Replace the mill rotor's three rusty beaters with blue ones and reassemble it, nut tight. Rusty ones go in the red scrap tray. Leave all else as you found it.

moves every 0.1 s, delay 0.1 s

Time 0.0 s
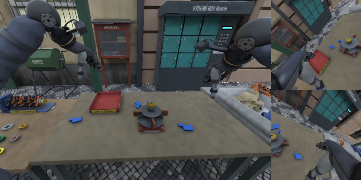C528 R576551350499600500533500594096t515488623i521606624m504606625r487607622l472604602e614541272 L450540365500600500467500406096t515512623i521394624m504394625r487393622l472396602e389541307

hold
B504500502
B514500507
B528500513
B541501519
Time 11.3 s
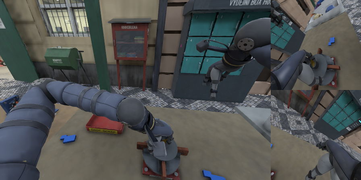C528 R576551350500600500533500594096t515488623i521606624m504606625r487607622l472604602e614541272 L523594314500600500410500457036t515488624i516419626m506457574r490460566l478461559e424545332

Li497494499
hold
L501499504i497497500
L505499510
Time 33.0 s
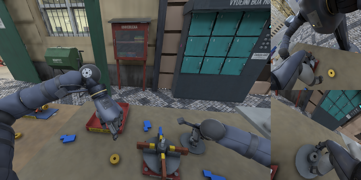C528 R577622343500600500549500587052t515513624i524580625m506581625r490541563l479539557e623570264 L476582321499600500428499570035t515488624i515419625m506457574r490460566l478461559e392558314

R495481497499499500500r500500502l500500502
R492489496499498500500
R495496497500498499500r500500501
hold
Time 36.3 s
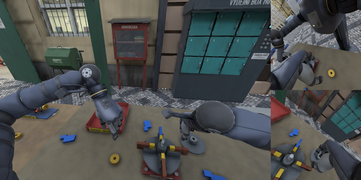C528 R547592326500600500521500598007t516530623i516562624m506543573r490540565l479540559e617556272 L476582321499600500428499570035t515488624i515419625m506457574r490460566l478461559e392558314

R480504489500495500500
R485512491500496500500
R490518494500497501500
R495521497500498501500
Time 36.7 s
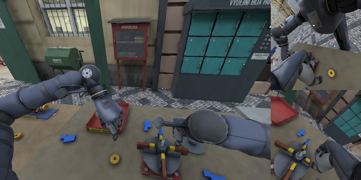C528 R540596322500600501514499599014t515526624i515567625m506544574r490540566l479539560e614557275 L476582321499600500428499570035t515488624i515419625m506457574r490460566l478461559e392557314

R499522499t500505500i500497500
R501521500t500506500i500496500
R500517500t500506500i500496500
R500509500t499505500i500496500
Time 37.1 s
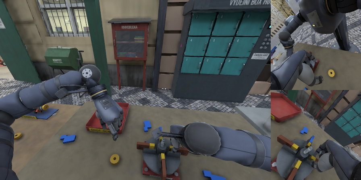C528 R539605322499600500513500599008t515531625i515564625m506543574r490540566l479539560e614562275 L476582321499600500428499570035t515488624i515419625m506457574r490460566l478461559e391557313

R500503500t499504500i500496500
Rt499504500i500495500
Rt500505500i500495500
Rt501501500i501495500
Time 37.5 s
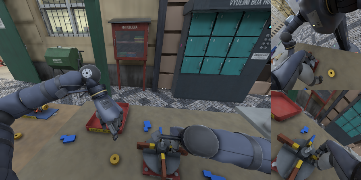C528 R539606322499600501513500599002t515535625i516560626m506543574r490540566l479539560e614564275 L476582321499600500428499570035t515488624i515419625m506457574r490460566l478461559e392557313

Rt501506498i501494498
Rt502512495i502489495m500500497r500500497l500500498
Rt502519493i503484493
R500498500t502521492i503482492m500500497r500500497l501500497 L502499499500501500500t500496500i500504500
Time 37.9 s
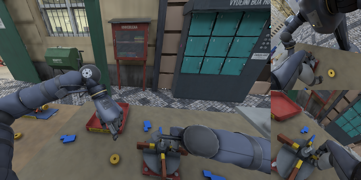C528 R539606322499600500513500599000t515536624i516558625m506544573r490540564l479540559e614564275 L476582321499600500428499570035t515488624i515419625m506457574r490460566l478461559e391557313

R500489500t503526489i505476489m500500497r500500497 L511498499500504500500t500488500i500512500
R501478499t503526488i504475488m500500497r500500497l501501498 L522496500500508500500t500493500i500507500m500500499r500500499
R507468498t504527488i505475488m500500497l501500498 L535494500500513500500t500499500i500502500m500499500r500501500
R515462496m500500497r500500497l500500498 L546493500500517500500t500497500i500504500m500500501r500500501
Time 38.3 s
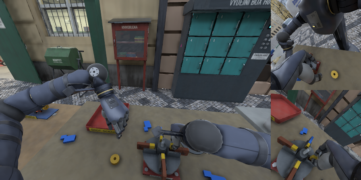C528 R540600321500600501513500599000t515537624i517558625m506544569r490540561l479540556e615561275 L482581321499600500434500575023t515479624i515427625m506457574r490460566l478461559e397557318

R531467490t504526489i504474488m500500497l500500498 L554493499500520499500t500497500i500504500m500500501r500500501e561493534
R545478485499500500500m500500497r500501497l500500498 L557495498500521499500e567491529
R552484482 L558498498500521500500t500495499i500505499m500500499r500500499e571493523
R552485482m500500497l500501498 L558501499501521500500t501485496i502515496m500500497r500500497l501500498e572495516
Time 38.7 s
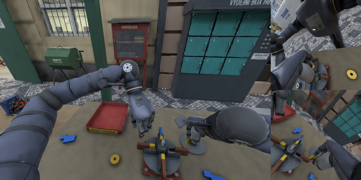C528 R554588317500600500513500599000t515538624i516558625m506544566r490541558l479540553e623555264 L505579321500600500460500592019t515477624i515430625m506457575r490460566l478461559e422554332

R552486482 L557506499501521499500t500496499i500504499m500500499r500500499l501500500
R551486482t504526488m500501498r499501499 L555511499500521499500t500490498i501510498m500500498r500500498l500500499
R551486482 L555516498500521500500t499507502i499491502m500500502r500500502l500500501
R552486483 L553520498501520500500i499492502e567503489
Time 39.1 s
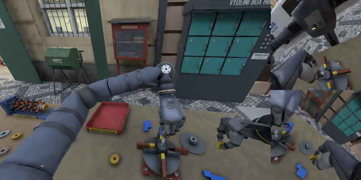C528 R577582309500600500513500599000t515538624i516558625m507545563r490542557l478541552e635555240 L530582321500600499490501600004t516468622i516440623m506457572r490460564l479461558e453554337

R552486483r500501499l500501499e506502447 L544529499501516500500e554505488
R551486483 L532537500500512499500t500504501e538505489
R546486484 L516539500500507499500e519507494
R540489486 L504535500t500495500i500504500e505514499
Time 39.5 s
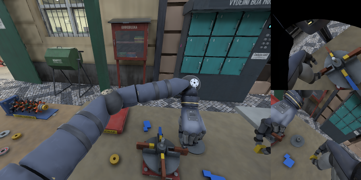C528 R599576302500600500513500599000t515538624i516558625m507545563r490542556l478542551e638556217 L547596320500600499513501599017t515475624i515431626m506457574r490460566l479461559e477556332

R531491490 L499526501t500494500i500505500e498513501
R521494493 L499518501t500494500i500506500
R511497496 L500509500t500496500i500506500
Lt500496500i500506500
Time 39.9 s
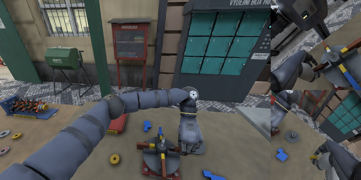C528 R612573298500600500513500599000t515538624i516558625m507545563r490542556l478542551e637557206 L547606321500600499513501599008t515470624i515436626m506457574r490460566l479461559e478561332

Lt500496500i501506500
L499500500t500496500i501506500
Lt500496500i501506500
Lt501496499i501506498
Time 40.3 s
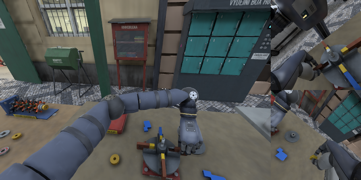C528 R612573298500600500513500599000t515538624i516558625m507545563r490542556l478542551e637557206 L548607320500600500513500599002t515466625i516442626m506457574r490460566l479461559e478562332

Lt502485495i503516494m500500497r500500497l500500499
Lt503475490i505525488l500500497
L500498500t503472487i505527486m500500497r500500497l501500497
L500491500t503472488i505528486m500500497r500500497
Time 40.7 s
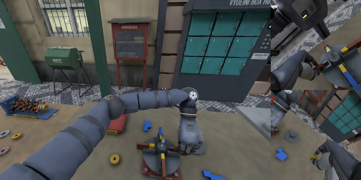C528 R612573298500600500513500599000t515538624i516558625m507545563r490542556l478542551e637557206 L547607320500600500513500599000t515465624i516444626m506456572r490460564l478460557e478562332

L500481500m500500497r500500497l501499498
L500470500m500500497l500500498
L499461500m500500497r500500497l500500498e501478499
Re500501500 L494451503500496500500m500500497l500500498e493472500
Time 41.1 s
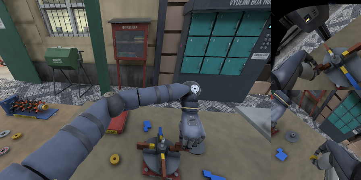C528 R612573298500600500513500599000t515538624i516558625m507545563r490542556l478542551e637557206 L548598321500600499513501599000t515465624i516444626m507456569r490460561l479460555e478559332

L487445507500490500500e486471503
L475449516500481500500m500500497r500499498l500499498e466477507
L464459524500472500500e448482510
L454475530500465500500e433491510
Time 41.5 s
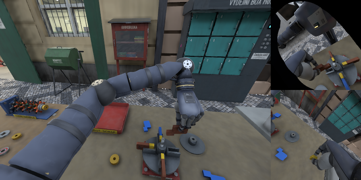C528 R612573298500600500513500599000t515538624i516558625m507545563r490542556l478542551e637556206 L540576326500600500492500600000t515465624i516444626m507456565r490460558l479459552e471547333

L449487532500461500500m500499498r500499498l500499499e425498506
L448495533500459500500e423501499
L448498534500459500500e425502491
L448499534500459500500t504472488r499498499e430503485
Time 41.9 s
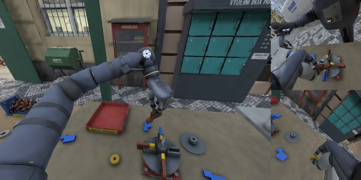C528 R612572298500600500513500599000t515538624i516558625m507545563r490542556l478542551e637556205 L519571339500600501438500579000t515465624i516444626m507455563r490459556l478458551e440545335

L448499533500459500500e436502480
L448500534500459500500e440503475
L448501534500459500500e447503473
L449505533500459500500e454503472
